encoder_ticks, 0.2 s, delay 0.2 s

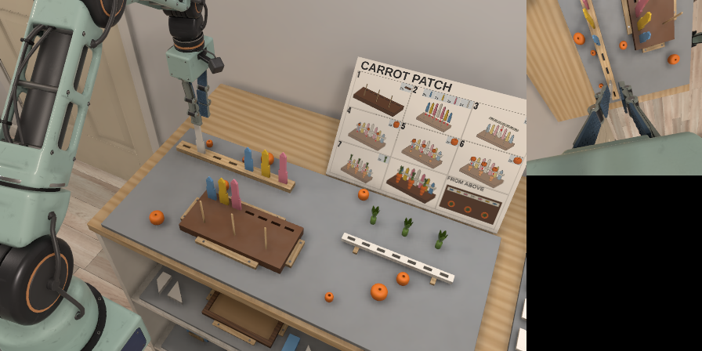R joints -10 47 5 79 -4 56 -74, 602 132 185, -1 0 -100, -100 1 1, 22. Torso joints 440. Base. Camera -95 -427 912, 59 34 -73, 47 -88 -3
1932,2578,2100,2941,2003,2684,1207,22,440,0,0,2048

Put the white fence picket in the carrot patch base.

1906,2637,2102,2861,2000,2699,1231,22,440,0,0,2048
